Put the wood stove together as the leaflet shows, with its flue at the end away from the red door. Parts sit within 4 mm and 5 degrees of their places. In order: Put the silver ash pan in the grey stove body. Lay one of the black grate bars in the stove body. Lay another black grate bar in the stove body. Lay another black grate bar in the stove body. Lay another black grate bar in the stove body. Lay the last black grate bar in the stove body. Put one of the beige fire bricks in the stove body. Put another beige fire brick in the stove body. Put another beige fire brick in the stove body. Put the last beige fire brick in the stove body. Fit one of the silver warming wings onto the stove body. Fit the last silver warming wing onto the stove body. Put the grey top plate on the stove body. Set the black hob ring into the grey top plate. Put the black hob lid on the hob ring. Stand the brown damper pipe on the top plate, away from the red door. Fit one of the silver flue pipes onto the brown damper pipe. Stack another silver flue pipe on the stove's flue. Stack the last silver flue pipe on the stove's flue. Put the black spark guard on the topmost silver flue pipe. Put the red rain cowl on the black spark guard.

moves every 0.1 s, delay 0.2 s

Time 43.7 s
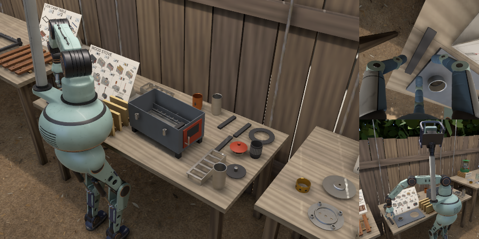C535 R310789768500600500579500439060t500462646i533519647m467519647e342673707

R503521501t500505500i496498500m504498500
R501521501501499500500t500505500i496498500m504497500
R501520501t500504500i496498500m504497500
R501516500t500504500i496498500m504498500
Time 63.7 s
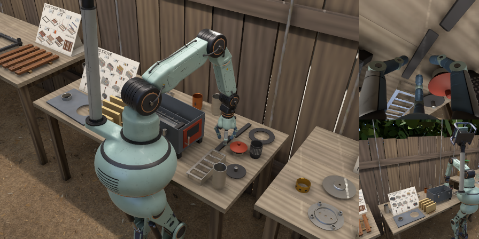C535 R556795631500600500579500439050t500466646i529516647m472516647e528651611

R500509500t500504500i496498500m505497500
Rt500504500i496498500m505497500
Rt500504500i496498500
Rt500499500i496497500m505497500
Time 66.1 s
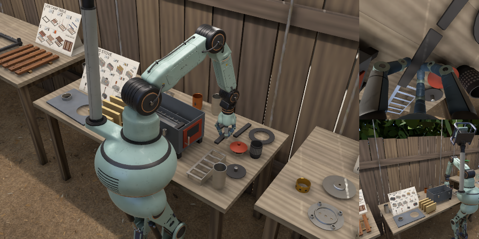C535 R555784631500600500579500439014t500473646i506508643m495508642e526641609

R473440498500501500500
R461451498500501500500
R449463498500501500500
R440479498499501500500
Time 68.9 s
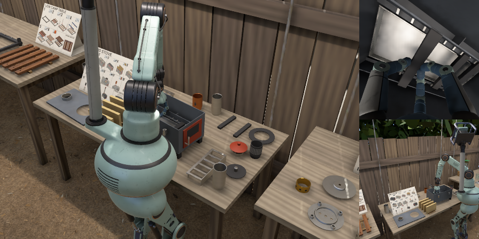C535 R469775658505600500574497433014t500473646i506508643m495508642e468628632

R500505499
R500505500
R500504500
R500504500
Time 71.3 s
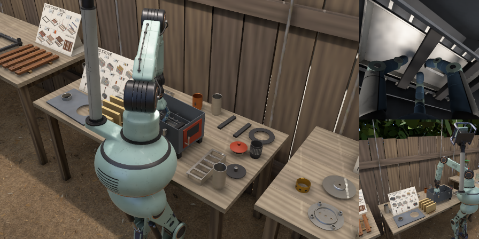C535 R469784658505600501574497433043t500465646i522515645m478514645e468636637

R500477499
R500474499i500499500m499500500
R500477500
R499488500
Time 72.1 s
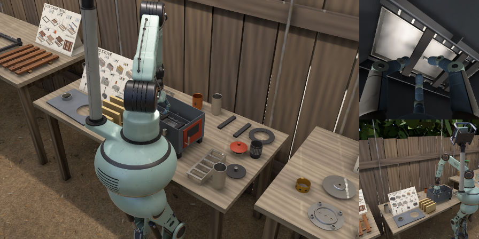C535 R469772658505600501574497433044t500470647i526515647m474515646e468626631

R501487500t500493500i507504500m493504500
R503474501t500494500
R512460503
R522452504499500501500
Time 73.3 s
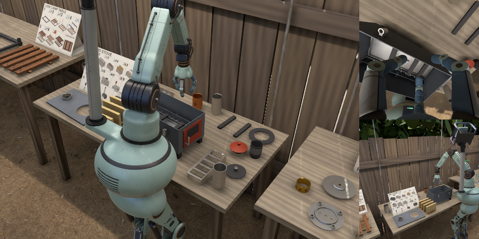C535 R505741667502600500574499433059t500463647i533519647m467519646e483610614

R560506513
R560511514
R557518513
R554527512500501500500
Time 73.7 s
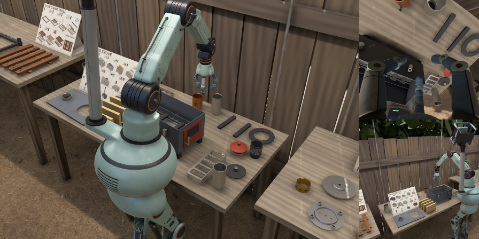C535 R532742673501600499574499433059t500463647i533519647m467519646e496619616

R548536511
R542544509
R533551507501500500500
R525557506
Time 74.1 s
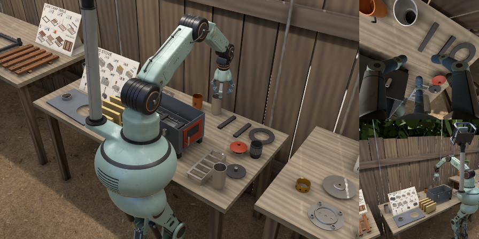C535 R555755678500600499573499432059t500463647i533519647m467519646e510638622

R516559505
R509556503
R504544502
R501531501
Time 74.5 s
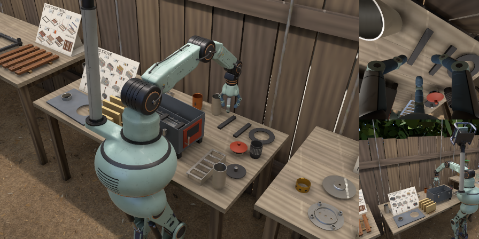C535 R565779680499600499573500432059t500463647i533519647m467519646e518663625

R499515501
hold
hold
hold
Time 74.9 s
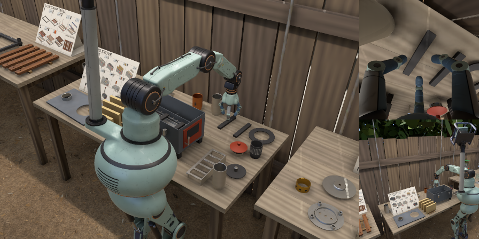C535 R565790680500600500573500432059t500463647i533519647m467519646e520676626

R500507499t500505500i495497500m504498500
R500515498500501500500
R499520498t500505500m504498500
R499520499t500505500i495497500m504497500
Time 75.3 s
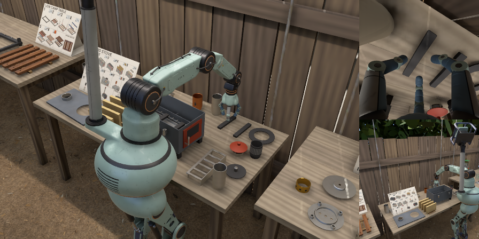C535 R565792680500600500573500432055t500465647i530518647m469518646e520677626

R500518500t500505500i495497500m504497500
R501515500t500505500m504498500
R500509500t500505500i495497500m504498500
Rt500505500i495497500m504498500
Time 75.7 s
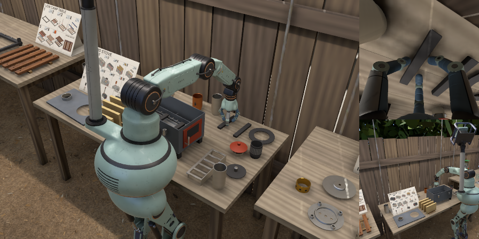C535 R565800679500600499573500431042t500472647i525514647m474515646e520685626

Rt500499500m504498500
Rt500499500i495497500m504498500
Ri495497500m504498500
Ri495497500m504497500
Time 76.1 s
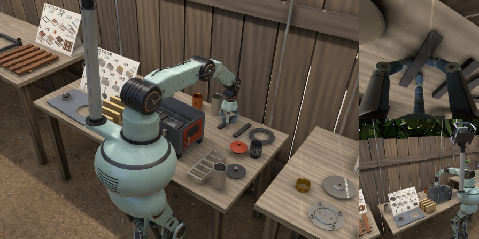C535 R565801679500600500573500431035t500474647i521512647m478513646e519687626

Ri495497499m504497500
Ri494497499m504497500
Rt500502499i498498499m501499499
Rt500511496i489493494m510493494
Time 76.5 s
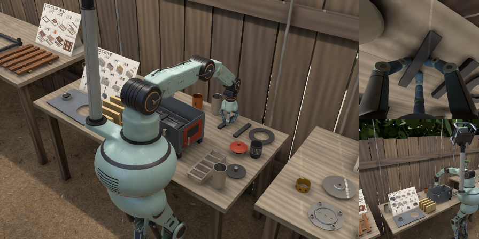C535 R565801679500600500573500431030t500473647i518511647m482511647e519686626

Rt500520492i480487487m520487487
Rt500525488i474483481m525484482
R500501499500500500500t500525488i482484486m518485487
Ri488484490m511485491
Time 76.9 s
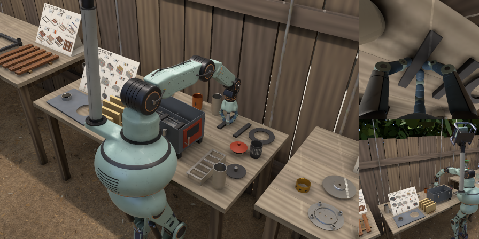C535 R565801679500600500573500431017t500474646i507509643m492509642e519687626

Ri489483490
Ri490482489m510484490
R500499500
R500489500500499500500m509483491
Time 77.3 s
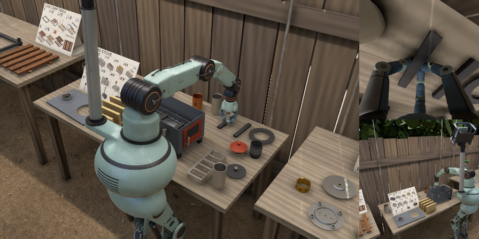C535 R565801679500600500573500431015t500474646i505508643m494508642e520686626

R499475500500497500500i491481490
R499457500500492499500
R498444499500486500500t500526487i492481490m508483491
R495437498500482500500
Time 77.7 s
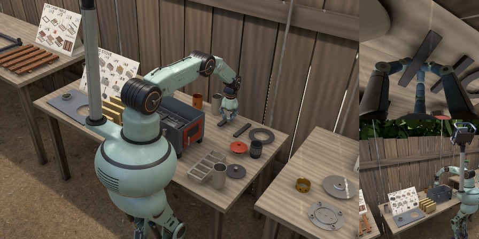C535 R565794679500600500575500434015t500474646i506508643m494508642e520681626

R493435497500479500500i493481490m506482491
R488434496499476500500i494480491
R483436494499474500500
R478442492500472500500i495480491m505482492
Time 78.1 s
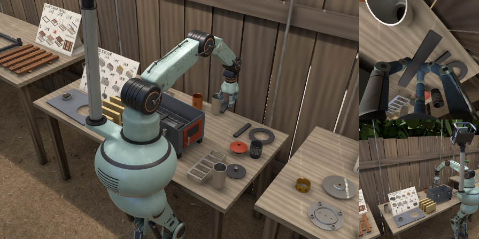C535 R563767678501600501591500458015t500474646i506508643m493508642e517656624

R474449489500470500500
R468460487499470501500t500527486i496480491m504482492
R464470486499470501500i497480492m503482493
R459481484500470500500
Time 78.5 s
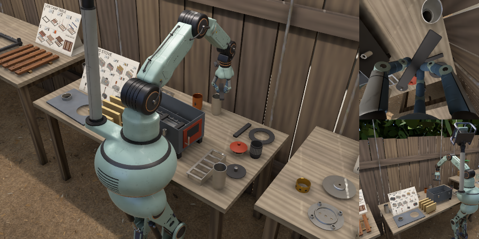C535 R553744674501600501600499499015t500473646i506507643m493507642e510632618

R456490483500471500500
R454495484499471501500
R453498486499470501500
R452499488500470501500
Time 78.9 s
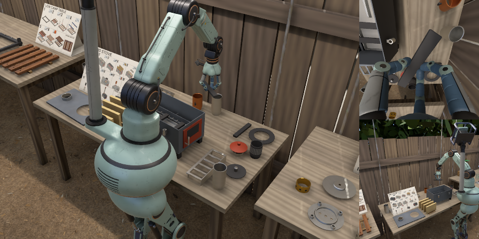C535 R535737667501600502591498542015t500473646i506507643m493507642e499617612

R452499491500471501500
R452499494500471501500
R451500497500470501500t500528485i498480492m502481493
R451499500500471500500
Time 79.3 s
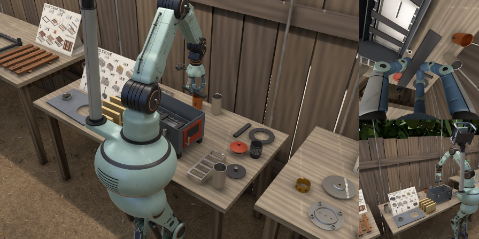C535 R514737663500600502563499578015t500473646i506507643m493507642e490609609

R452499502500471500500
R451499506500471501500
R451500509500471501500
R451502510499470501500
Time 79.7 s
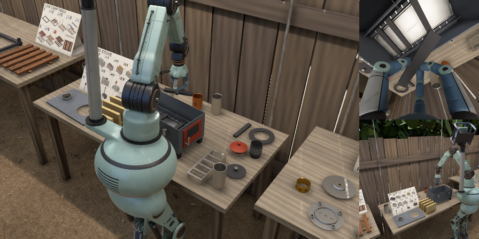C535 R492737663499600502523498597015t500473646i506507643m493507642e480606609

R453506510499471501500
R457512511500471501500
R460520511500470501500t500529485i498481493m502482494
R465531509500471501500
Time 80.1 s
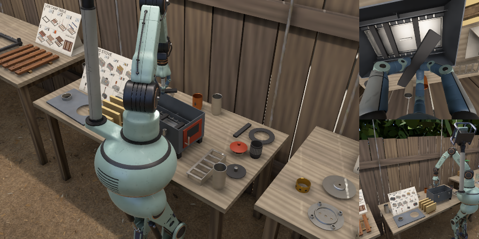C535 R471740667498600500479499598015t500473646i506507643m493507642e471607613

R471542507500472501500
R480550505500474501500
R488553503500478501500
R494545502500486501500
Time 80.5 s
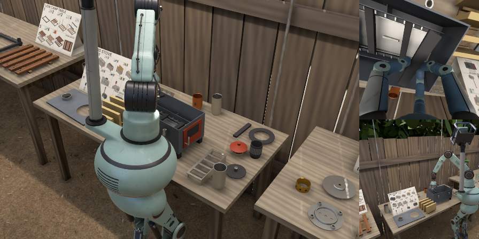C535 R457755670497600499439499579015t500473646i506507643m493507643e463616623

R499529501501494500500
R500514499501498500500t500526489i482487485m517488486
R500504499
hold
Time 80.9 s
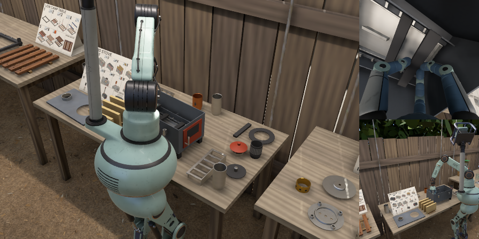C535 R454773671496600498425498566015t500473646i506507643m493507643e461630634

hold
hold
R501501501501501501500
R501503501502502502500
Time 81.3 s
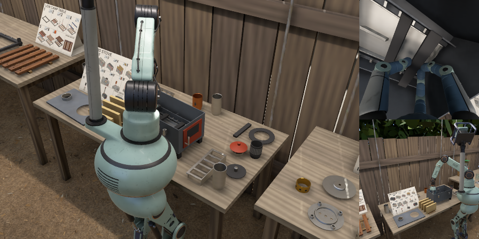C535 R454773671496600499425498566015t500474647i505508643m494508643e461631635

R501504501501501502500
R501503501
R500504500
R500504500
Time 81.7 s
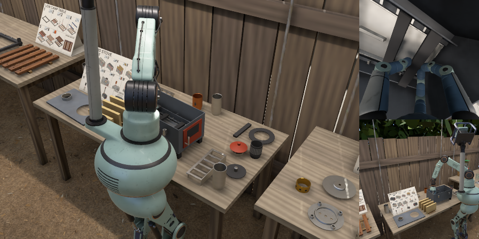C535 R455775671494600500426495567015t500474647i505508643m494508643e462632635

R500504500
R500504500
R500504500
R500505500
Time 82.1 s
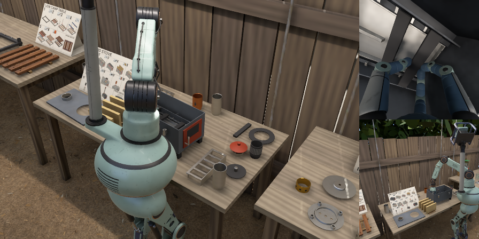C535 R455777672494600500426495567015t500474647i505508643m494508643e462634636

R500505500
R500504500
R500504500
R500504500
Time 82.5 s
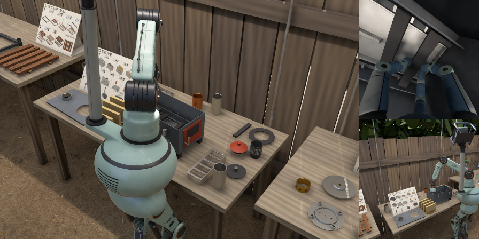C535 R455780672494600500426495567015t500474647i505508643m494508643e462636637

R500504500
R500504500
R500504500
R500504500
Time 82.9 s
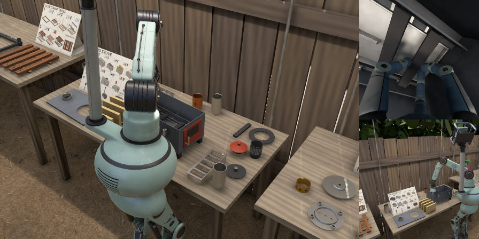C535 R455782672494600500426495567015t500474647i505508643m494508643e462638638

hold
R500499500
hold
hold
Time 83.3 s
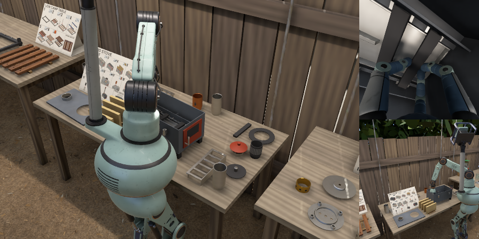C535 R455783672494600500426495567014t500474646i505508643m494509642e462639639

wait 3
Rt500523489i484487486m515487487
R500500500t500512496i492493494m507493495
Rt500499500i500500501m500500501
Rt500498500i502501500m498501500
Rt500496500i503502500m497502500
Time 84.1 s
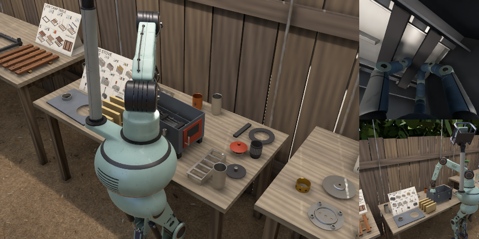C535 R455783672494600500426495567015t500474647i506509643m494509642e462639639

Rt500492500i514506501m487505501
Rt500492500i519506502m482506503
Rt500498500i515504502m485504503
Rt500504500
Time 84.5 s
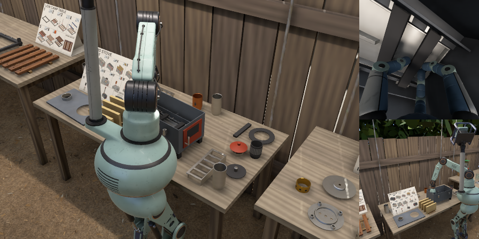C535 R455783672494600500426495567026t500469647i511512644m490511643e462639639

R500494499t500505500i503500501m497500501
R500484499
R500474500
R500466500m499500500
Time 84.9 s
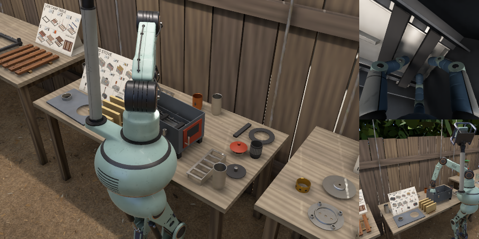C535 R455782671494600500426495567044t500469647i525515646m475515646e462638638

R500466500
R500474500
R500486500
R500494501
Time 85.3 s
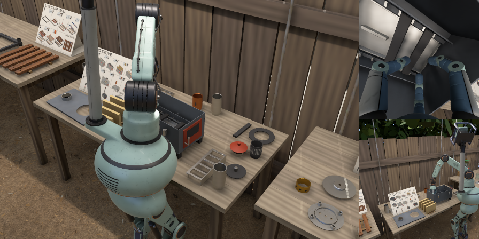C535 R455769672494600501426495567044t500470647i526515646m474515647e462628632

hold
R500500500
Rt500499500i501500500m499500500
R501492500t500493500i506503500m494504500
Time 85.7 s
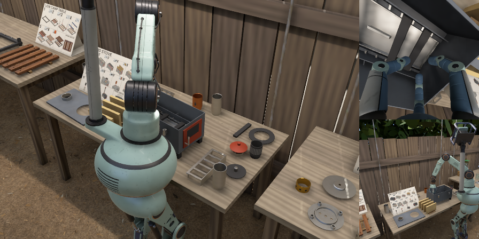C535 R455765672494600500426495567044t500470647i526515646m474515647e462625630

R503480500
R515468499i505503500m495503500
R531461497500500499500
R546464496
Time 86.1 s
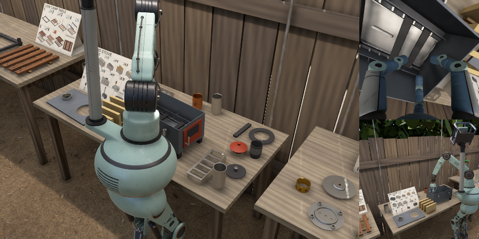C535 R456759672494600500426495567056t500464647i531518647m469518647e463622628

R555472496
R560481496499500499500
R562487496
R564491496500500498500
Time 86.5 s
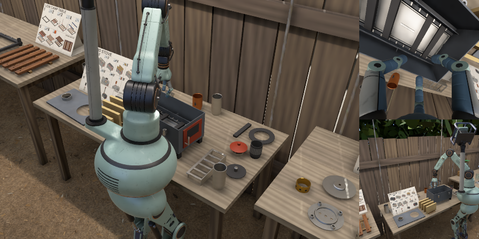C535 R476745670494600501426495567059t500463647i532519647m468519647e472612619

R564494496
R563497495
R564499496500499498500
R564500496
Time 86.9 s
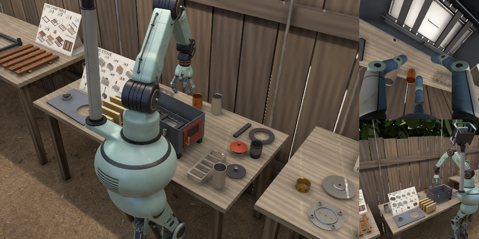C535 R504741668495600501426496567059t500463647i532519647m468519647e485612615

R564502496
R564506496
R564510496499500498500
R561515496
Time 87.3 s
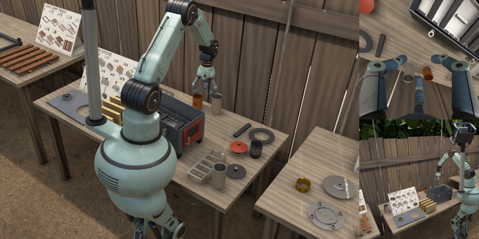C535 R533742667496600501425497567059t500463647i532519647m468519647e498617614

R560521496500500498500
R556528496
R553536497
R545544498501500498500
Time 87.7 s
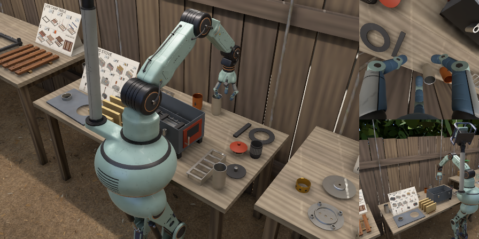C535 R559749665498600500425498566059t500463647i532519647m468519647e512630614

R537551498
R527556499500500498500
R518559500
R509550501
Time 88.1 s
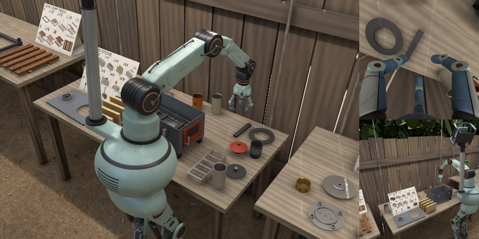C535 R578769663498600500425499566059t500463647i532519647m468519647e525652616

R503537501
R500521501
R499509501
hold
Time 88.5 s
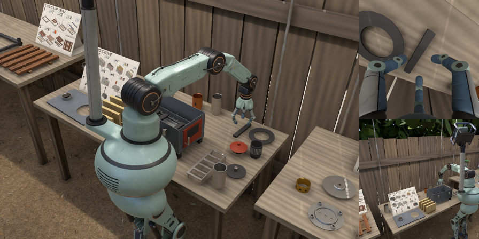C535 R582788663499600500425500566059t500463647i532519647m468519647e529673617

R500501500
Rt500502500i499499500m501499500
R500505500t500506500i496498500m504497500
R499512500500500499500
R499519500t500506500i496498500m504498500
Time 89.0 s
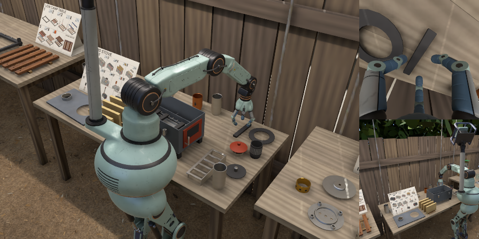C535 R582789663500600500425500566058t500463647i532519647m468519647e529675617

R500521501t500506500i496498500m505498500
R500520500t500506500i496498500m504498500
R500517500t500506500i496498500m504497500
R501512500t500506500i496497500m504497500
